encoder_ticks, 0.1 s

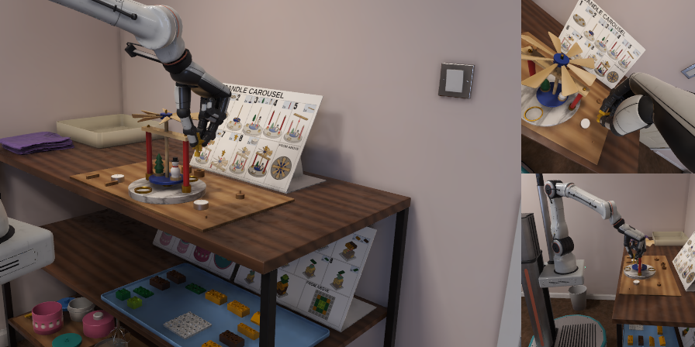R joints 41 -7 117 17 47 -61, 494 -257 191, 0 1 -100, 99 -16 0, 2, tips 21 55 176, 34 79 177, 10 77 178, -14 60 80, -31 59 73. Torso joints 473. Base. Camera -521 -1034 456, 83 49 -27, 51 -86 3
2513,1970,3384,2241,2588,1350,2,21,55,176,34,79,177,10,77,178,-14,60,80,-31,59,73,473,0,0,2048

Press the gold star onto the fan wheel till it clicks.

2479,1959,3320,2181,2656,1402,0,24,86,163,31,65,172,8,61,169,-14,61,79,-31,59,73,473,0,0,2048
